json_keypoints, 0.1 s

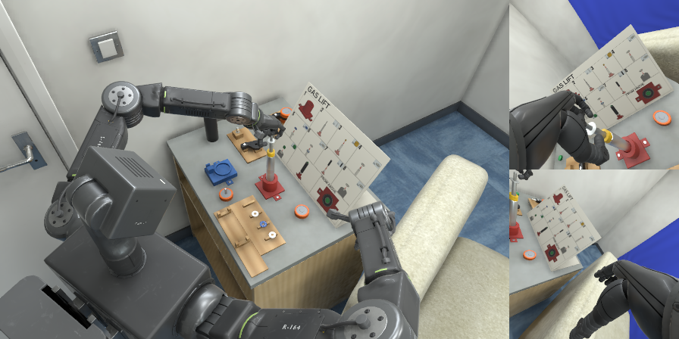R 466 -326 1046, 0 0 -100, 100 0 0, 81, tips 13 -10 103, 18 89 104, 3 90 105, -11 90 102, -24 88 86. L 625 46 1001, -1 -5 -100, -95 32 0, 20, tips 14 -17 90, 14 -61 91, 5 -37 57, -8 -34 50, -18 -33 46. Base. Camera -88 -389 1865, 53 37 -77, 56 -83 -1
{"right": {"points": [466.5, -326.2, 1166.0, 415.7, -326.1, 1046.2, 516.3, -325.9, 1045.9], "thumb": [12.5, -10.3, 103.3], "index": [17.8, 89.0, 104.3], "middle": [3.3, 89.6, 105.3], "ring": [-10.6, 89.9, 102.2], "little": [-23.7, 87.8, 85.8]}, "left": {"points": [626.7, 52.1, 1120.6, 606.3, 52.4, 1000.7, 644.1, 39.8, 1000.9], "thumb": [13.7, -16.9, 90.5], "index": [13.8, -61.4, 91.4], "middle": [5.3, -37.3, 57.0], "ring": [-8.3, -34.3, 50.0], "little": [-18.1, -33.1, 46.0]}, "base": [0.0, 0.0, 0.000]}

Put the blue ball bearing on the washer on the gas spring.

{"right": {"points": [466.6, -325.9, 1166.2, 416.0, -326.0, 1046.3, 516.6, -325.8, 1046.1]}, "left": {"points": [579.0, 30.1, 1114.0, 559.8, 35.4, 994.0, 594.3, 14.8, 994.3], "thumb": [13.9, -16.7, 90.5], "index": [13.7, -61.7, 91.4], "middle": [5.3, -36.9, 60.3], "ring": [-8.4, -33.5, 52.9], "little": [-18.6, -34.0, 47.5]}, "base": [0.1, 0.0, 0.000]}
